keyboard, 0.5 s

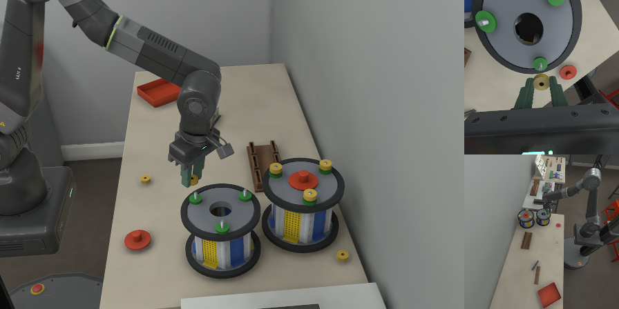R -105 699 873, -14 98 12, -64 0 -77, 25. Base. Camera 903, -1 59 81, 100 2 0

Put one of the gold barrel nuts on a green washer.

> d4 r2 s2 q1 x25
